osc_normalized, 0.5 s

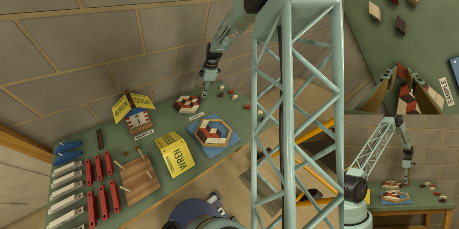R 812 426 45, 0 0 -100, -85 -52 0, 33. Base. Camera 46 251 671, 54 34 -77, 53 -85 0

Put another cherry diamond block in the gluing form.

[-0.215, -0.166, 0.245, -0.003, 0.001, -0.238, 0.73, 0.000, 0.000, 0.000]
